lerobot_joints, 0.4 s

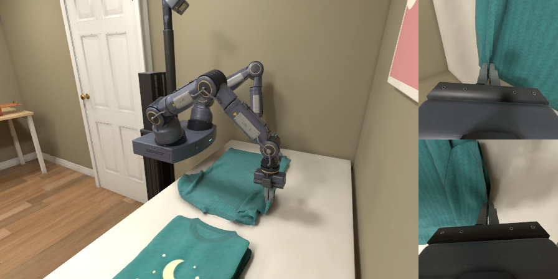R joints 1 63 -9 70 -17 44 -83, 604 -232 45, 6 0 -100, 100 0 6, 3. L joints 17 54 -1 115 3 -35 -118, 528 261 33, 67 0 -74, -74 0 -67, 4. Torso joints 584. Base. Camera 779 -1021 580, -46 82 -34, 87 49 -1
{"right_j1.pos": 0.8, "right_j2.pos": 62.7, "right_j3.pos": -8.7, "right_j4.pos": 69.6, "right_j5.pos": -17.0, "right_j6.pos": 44.3, "right_j7.pos": -83.3, "right_grip.pos": 3, "left_j1.pos": 16.7, "left_j2.pos": 54.1, "left_j3.pos": -1.3, "left_j4.pos": 115.2, "left_j5.pos": 2.8, "left_j6.pos": -35.4, "left_j7.pos": -117.6, "left_grip.pos": 4, "t1.pos": 584.4, "forward.pos": 0.0, "left.pos": 0.0, "turn_left.pos": 0.0}

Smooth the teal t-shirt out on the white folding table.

{"right_j1.pos": -2.0, "right_j2.pos": 52.5, "right_j3.pos": -10.5, "right_j4.pos": 84.4, "right_j5.pos": -18.9, "right_j6.pos": 35.4, "right_j7.pos": -80.4, "right_grip.pos": 5, "left_j1.pos": 16.7, "left_j2.pos": 54.1, "left_j3.pos": -1.4, "left_j4.pos": 115.2, "left_j5.pos": 2.8, "left_j6.pos": -35.4, "left_j7.pos": -117.6, "left_grip.pos": 6, "t1.pos": 584.5, "forward.pos": 0.2, "left.pos": 0.2, "turn_left.pos": 0.0}
